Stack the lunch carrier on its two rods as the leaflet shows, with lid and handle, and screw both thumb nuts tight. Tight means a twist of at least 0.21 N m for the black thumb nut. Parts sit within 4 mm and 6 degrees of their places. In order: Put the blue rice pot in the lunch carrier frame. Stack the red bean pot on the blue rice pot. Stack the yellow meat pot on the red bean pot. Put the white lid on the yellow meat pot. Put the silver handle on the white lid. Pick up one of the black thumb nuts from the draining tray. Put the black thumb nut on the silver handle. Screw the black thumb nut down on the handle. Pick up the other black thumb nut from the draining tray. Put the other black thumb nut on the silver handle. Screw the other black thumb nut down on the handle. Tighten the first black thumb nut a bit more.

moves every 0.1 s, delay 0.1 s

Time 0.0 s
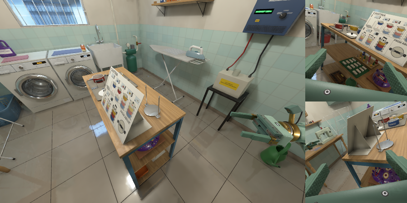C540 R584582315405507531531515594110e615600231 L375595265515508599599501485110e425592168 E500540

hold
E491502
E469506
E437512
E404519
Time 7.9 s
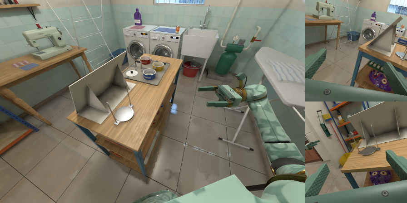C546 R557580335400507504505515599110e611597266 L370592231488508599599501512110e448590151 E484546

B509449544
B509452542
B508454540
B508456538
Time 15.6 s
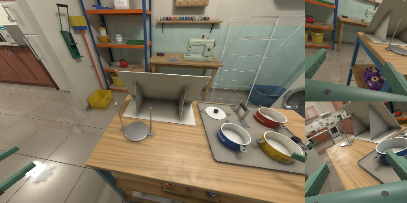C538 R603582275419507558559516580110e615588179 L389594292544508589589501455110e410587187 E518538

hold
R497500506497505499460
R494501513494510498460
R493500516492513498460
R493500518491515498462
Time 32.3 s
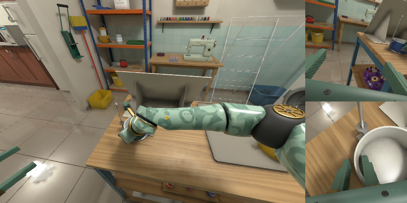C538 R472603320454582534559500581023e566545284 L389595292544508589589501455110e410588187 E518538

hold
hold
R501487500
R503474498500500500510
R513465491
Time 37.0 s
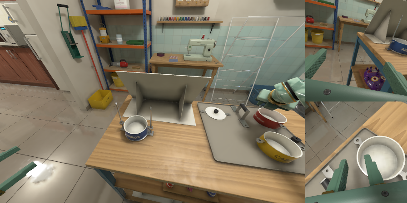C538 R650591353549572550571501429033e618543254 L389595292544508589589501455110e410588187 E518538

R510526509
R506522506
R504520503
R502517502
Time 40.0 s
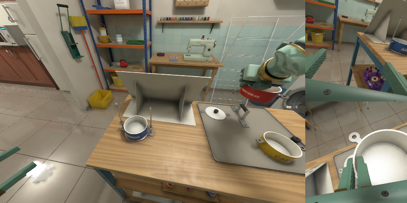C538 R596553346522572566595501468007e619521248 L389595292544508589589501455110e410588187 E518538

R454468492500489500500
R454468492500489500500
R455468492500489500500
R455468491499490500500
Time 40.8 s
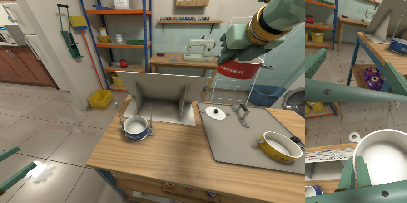C538 R559528340501572569600501498007e609508253 L389595292544508589589501455110e410588187 E518538

R448485490500488500500
R446494489500487500500
R447504489501487500500
R448513489501488500500
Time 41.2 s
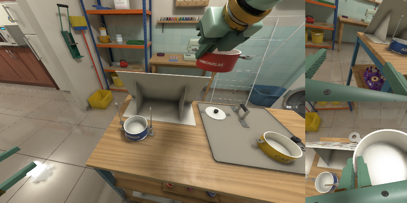C538 R533524335487572568598500518007e598504260 L389595292544508589590501455110e410588187 E518538

R450519490500488500500
R451523490500488500500
R452525490500489500500
R452526489500489500500
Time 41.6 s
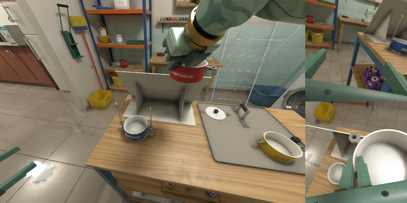C538 R512534331476572565594500534007e590507267 L389595292544508589590501455110e410588187 E518538

R452525489500489500500
R453525489500489500500
R453525489500489500500e473511515
R453525490501489500500e472511514
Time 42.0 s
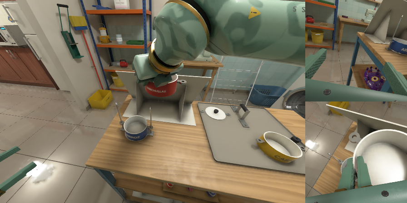C538 R491545327466573560587500549007e578512275 L389595292544508589590501455110e410588187 E518538

R454524490501489500500e472514513
R458523490500490501500e472513511
R468518492500492500500e479512508
R479510495501495500500e484508505
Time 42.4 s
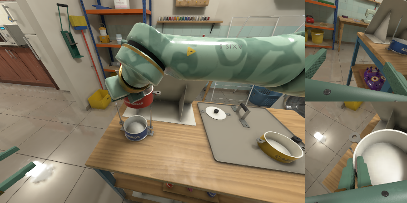C538 R474554323458573555580501561007e569516278 L389594292544508589589501455110e410587186 E518538

R489505497
R495502499500499500500
R498501499500499500500
hold
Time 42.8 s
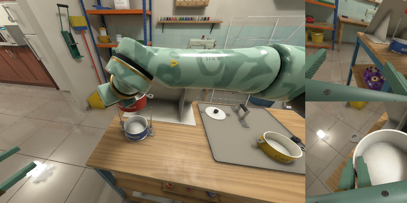C538 R469557323456572553577500564007e564519280 L389595292544508589589501455110e410588187 E518538

hold
hold
R500510500
R500521501
R500522501
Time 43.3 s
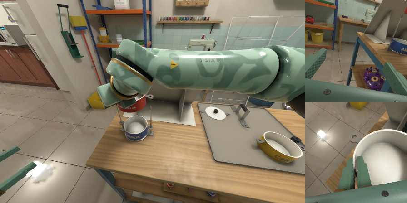C538 R469560323456572553577500564007e565522281 L389595292544508589589501455110e410588187 E518538

R501517500
R501511499
R500505499
R500502499
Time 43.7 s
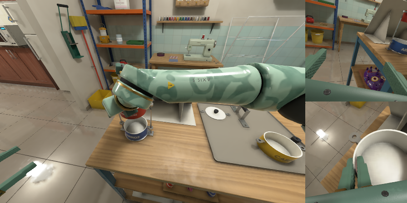C538 R470567323456572553577500564007e565525282 L389595292544508589589501455110e410588187 E518538

hold
hold
hold
R501503500
R501507500
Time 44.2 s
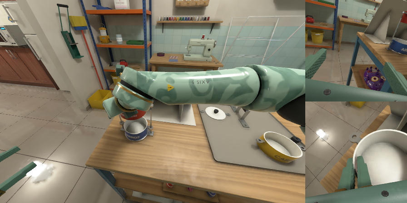C538 R470567323456572553577500564007e565525282 L389595292544508589589501455110e410588187 E518538

R501510500
R500513499
R500521499
R499529499
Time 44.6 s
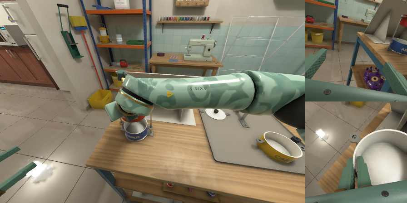C538 R470572323456572553577500564007e565528282 L389595292544508589589501455110e410588187 E518538

R499534499
R500531499
R500524498
R500516499
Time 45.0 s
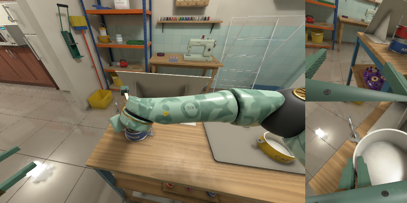C538 R470585323456572553577500563006e564536284 L389595292544508589589501455110e410588187 E518538

R499508499
hold
hold
R500500499500500501516
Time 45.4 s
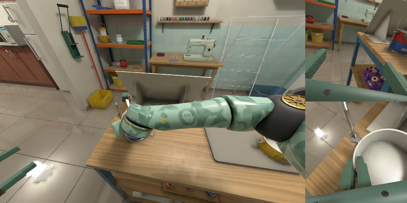C538 R470590323456572554577500563006e564539284 L389595292544508589589501455110e410588187 E518538

hold
hold
hold
hold
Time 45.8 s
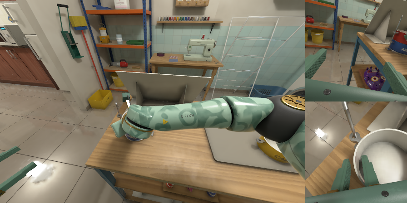C538 R470590323456572554577501563022e564539284 L389595292544508589589501455110e410588187 E518538

hold
R500487499
R502475497500500500510
R514470490e514477496
R527472483501499500500e528477493
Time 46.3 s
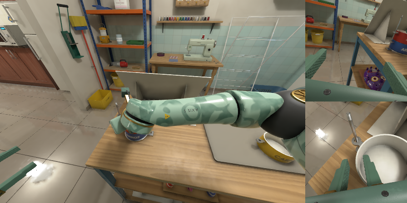C538 R472581321456572554577500563032e567533283 L389595292544508589589501455110e411588187 E518538

R540484483e543485489
R549495487501499501500
R553502490501499501500
R554504491501499501500
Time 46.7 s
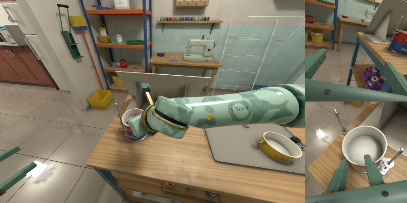C538 R488577316454570554577500564032e582530279 L389595292544508589589501455110e410588187 E518538

R554504491501499501500
R554504490501499501500e553506466
R554504490501499501500e550505461
R554504490501499501500e546505456
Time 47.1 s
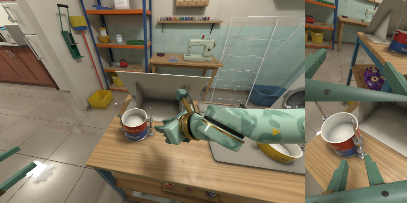C538 R511579311452568555576500565032e605533267 L389595292544508589589501455110e410588187 E518538

R554505490501499501500
R554504490501499501500
R554504490501499501500
R554504490501499501500
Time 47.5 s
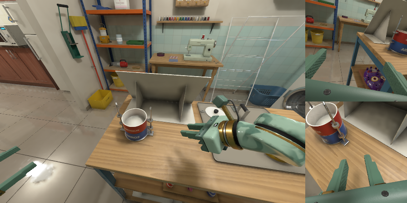C538 R534580307450566556575500567032e624536246 L389595292544508589589501455110e410588187 E518538

R554504491501499501500e521503443
R554504491501499501500e515502445
R554503491501499501500
R554503490501499501500
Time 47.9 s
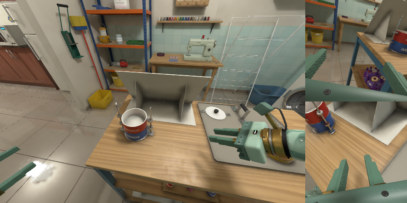C538 R557581302447564556574501568032e633538221 L389594292544508589589501455110e410587187 E518538

R554504490501499501500
R553504490501498501500
R553504491
R553504491501499501500
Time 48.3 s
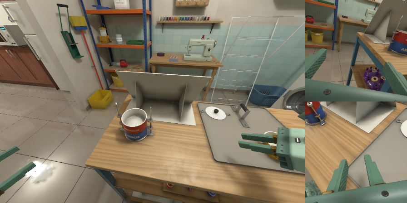C538 R583583297445561557572501569032e634543198 L389594292544508589589501455110e410587187 E518538

R553503490501499501500
R553503490501499501500
R553503491501499501500
R552504491501498501500
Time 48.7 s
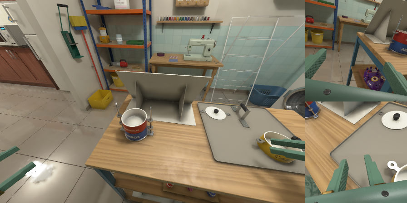C538 R603584294443559557571501570032e633544191 L389594292544508589589501455110e410587187 E518538

R550504491
R546503491501499500500
R536502493501499500500
R526502496
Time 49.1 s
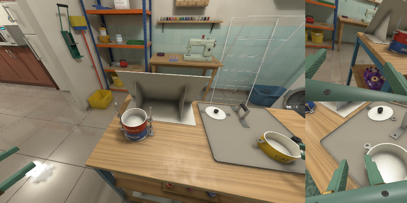C538 R626585289441557558570500572032e633544191 L389594292544508589589501455110e410587187 E518538

R514502498500500500500
R506501499
hold
hold
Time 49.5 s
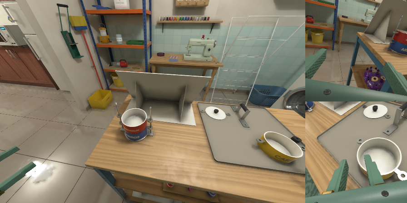C538 R630586289441556558570500572032e634544192 L389594292544508589589501455110e410587187 E518538

hold
hold
R494505506
R487512513
R482518517e503499514
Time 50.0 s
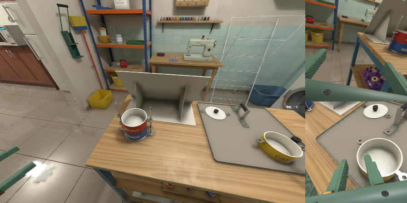C538 R627588291441557558570500572032e634545194 L389594292544508589589501455110e410587187 E518538

R481521517
R486521514
R491521509
R496519504
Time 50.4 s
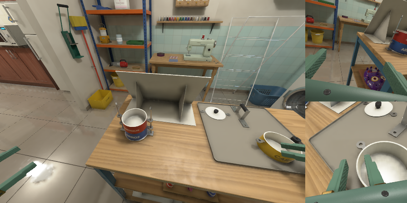C538 R622597297441557557570500572032e635545199 L389595292544508589589501455110e410588187 E518538

R498517502
R499510501
hold
hold
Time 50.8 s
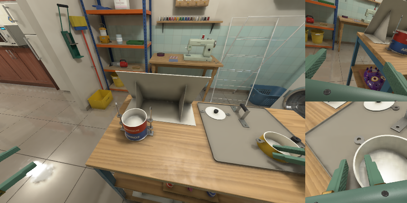C538 R621602298441557558570500571032e635547202 L389595292544508589589501455110e410588187 E518538

hold
R500500500500500500468
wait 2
R499499499
hold
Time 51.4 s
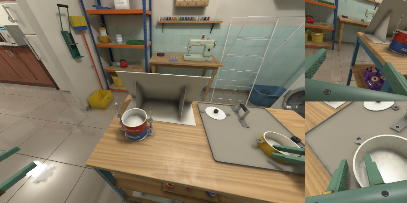C538 R621603298441557558570500571032e635547202 L389595292544508589589501455110e410588187 E518538

hold
hold
hold
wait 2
R496489501
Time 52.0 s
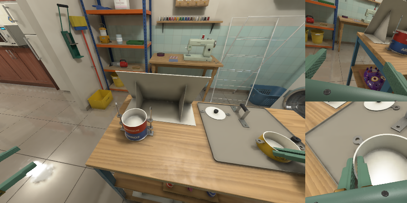C538 R621602298441557557570500571007e635547202 L389595292544508589589501455110e410588187 E518538

R490478502
R476473503
R462474505
R455475507
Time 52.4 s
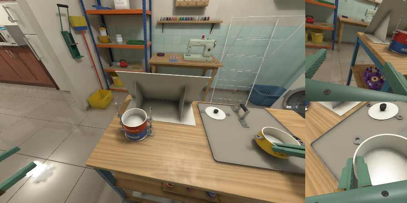C538 R611593300441557557570500571007e634545199 L389595292544508589589501455110e410588187 E518538

R453475507
R453475507
R453475507e501492511
R453476507e501489514
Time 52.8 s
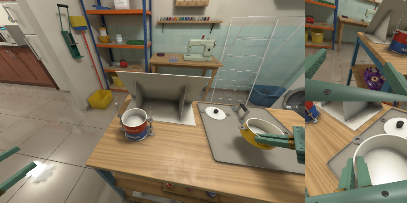C538 R593584303441557557570500571007e635544200 L389595292544508589589501455110e410588187 E518538

R452475506
R452476506
R453475507
R453475507
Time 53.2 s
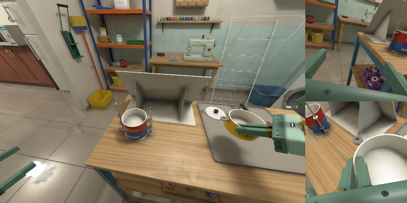C538 R572574306441557557570500572007e635539208 L389595292544508589589501455110e410588187 E518538

R452476506
R452476506500501500500
R453476507e487472537
R453475507
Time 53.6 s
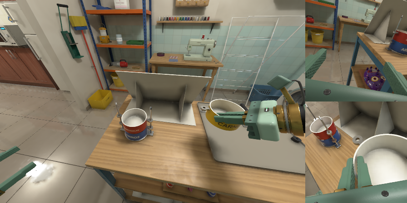C538 R549562310442558557570500571007e631527226 L389595292544508589590501455110e410588187 E518538

R452475506
R452476506
R453476506
R453476506e470474532
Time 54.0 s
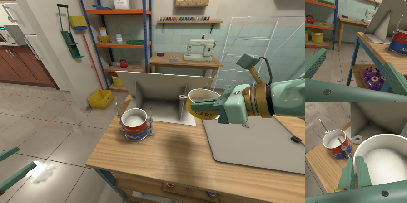C538 R531553312442558557570500571007e624519238 L389595292544508589590501455110e410588187 E518538

R453476506e465474531
R451480507e464478530
R450485507e460482530
R449493508e458486529
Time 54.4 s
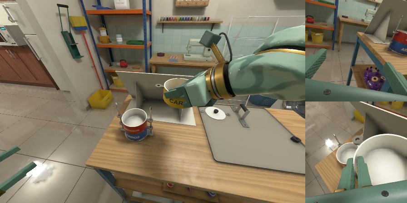C538 R507544316442558557570500571007e605506256 L389595292544508589590501455110e410588187 E518538

R449498508e457491528
R450507507e457497527
R451514507e457503526
R454519507e458508524
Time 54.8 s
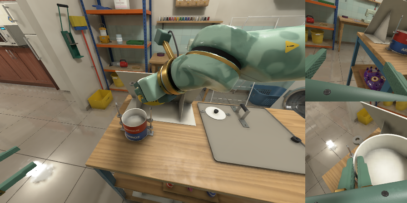C538 R485547320442558557570500571007e585504268 L389595292544508589590501455110e410588187 E518538

R458521506e460511521
R469518505500501501500e470511515
R481512503e480508509
R491506502
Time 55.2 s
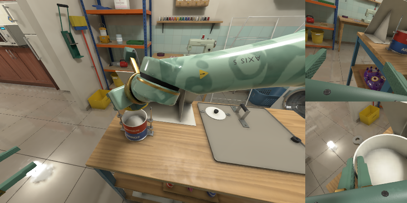C538 R472554322442558557571501570007e573508274 L389595292544508589590501455110e411588187 E518538

R496503501
hold
R500500500
hold
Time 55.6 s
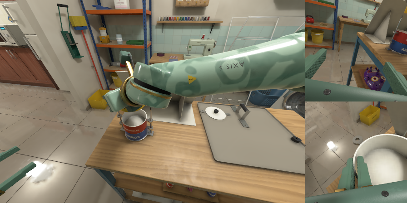C538 R470555322442558558571501570007e570509275 L389595292544508589589501455110e410588187 E518538

hold
R501510499
R501520500501500500500
R500522500
R500518500
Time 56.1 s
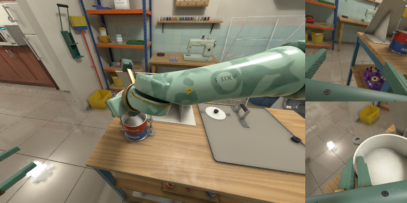C538 R470562323442557558571501570007e570514277 L389595292544508589589501455110e410588187 E518538

R500511499
R500505499
hold
hold
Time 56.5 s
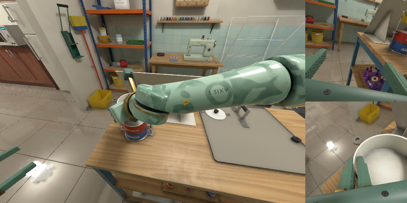C538 R470566323442557558571501570007e570516278 L389595292544508589589501455110e410588187 E518538

hold
R501503499
R502507500
R501509500e498502501
R500510500e496501501
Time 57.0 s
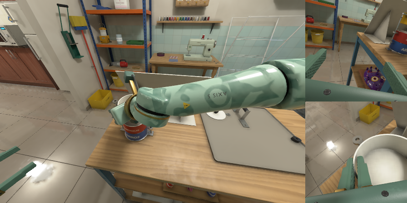C538 R470568323442557558571501570007e570518279 L389595292544508589589501455110e410588187 E518538

R500511499e497508503
R500513499500500499500
R501513499
R500516498499500499500
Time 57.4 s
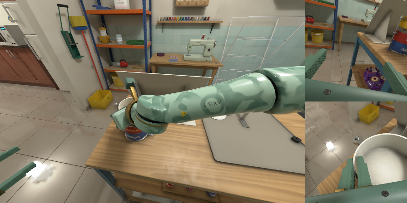C538 R470572323442556559571500570007e570520280 L389595292544508589589501455110e410588187 E518538

R499509498
hold
hold
hold
R500501499500499501516
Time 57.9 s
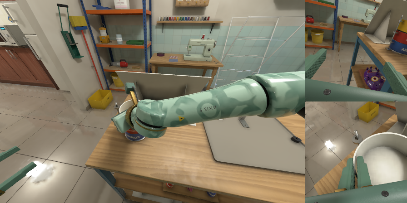C538 R470576323443558559572500570007e569523281 L389595292544508589589501455110e410588187 E518538

hold
hold
R500499500500500500500
hold
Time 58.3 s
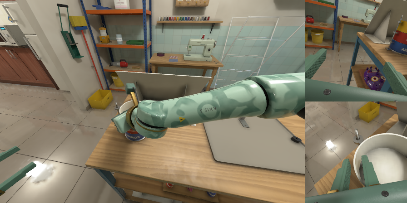C538 R470576323442558558571500570023e570523281 L389595292544508589589501455110e410588187 E518538

hold
hold
R502488499
R505476499500500500528
R520472497500501500500e520476488
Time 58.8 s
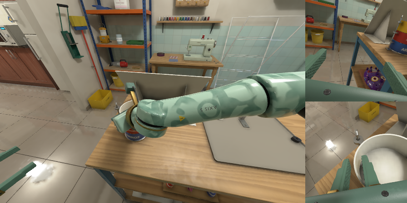C538 R470574322443558558571500570023e570522280 L389595292544508589589501455110e410588187 E518538

R536475494e533478484
R547478493500502500500e544482479
R551483494e546487476
R552488497500502500500e546492474
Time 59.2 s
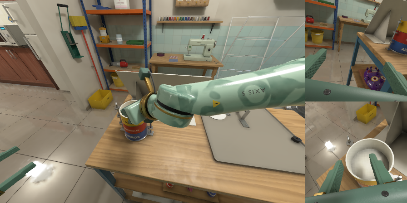C538 R486562320444557560573500568051e588512271 L389595292544508589589501455110e410587187 E518538

R553494499500502500500e545497472
R555500504500502499500
R555503508500502499500
R554507510499502500500e533506472
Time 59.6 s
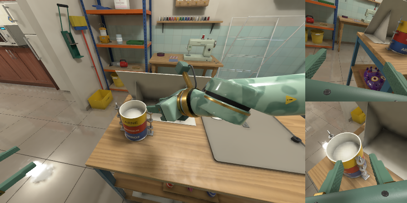C538 R509560320446557561575500566051e606512258 L389594292544508589589501455110e410587187 E518538

R552511512499502500500e528507474
R551513514500503500500e525509476
R551515516e520507478
R550516516500502499500
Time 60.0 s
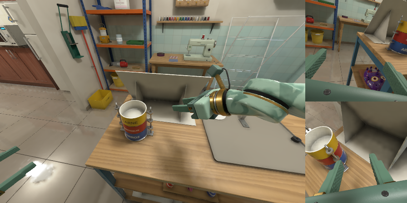C538 R529564325447557563577501564051e615515250 L389595292544508589589501455110e410588187 E518538

R549517516500503499500
R549516516
R549516516500502500500
R549516517500502500500
